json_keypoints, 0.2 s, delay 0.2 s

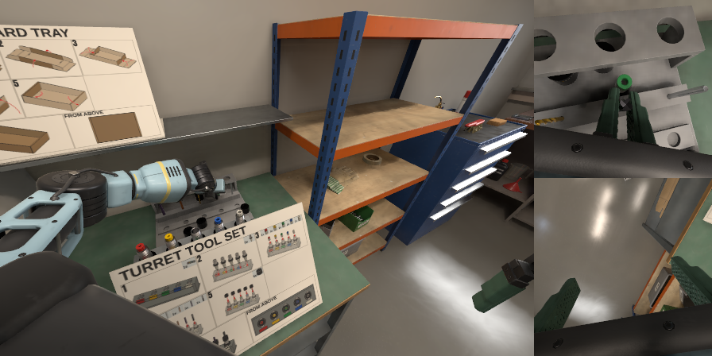R 319 -280 303, 0 1 -100, 17 99 1, 110. L 638 461 64, 54 23 -81, 40 -91 1, 11. Base. Camera 114 30 605, 76 28 -58, 34 -94 0
{"right": {"points": [319.7, -280.8, 422.9, 308.2, -343.6, 302.3, 330.2, -215.5, 303.6]}, "left": {"points": [572.8, 433.2, 160.7, 643.9, 446.6, 63.7, 631.4, 474.7, 63.3]}, "base": [0.0, 0.0, 0.000]}

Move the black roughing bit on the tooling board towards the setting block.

{"right": {"points": [319.8, -280.7, 422.9, 308.3, -343.6, 302.3, 330.3, -215.5, 303.5]}, "left": {"points": [569.0, 432.2, 199.1, 638.3, 449.3, 102.1, 630.5, 467.7, 101.9]}, "base": [0.0, -0.2, 0.000]}
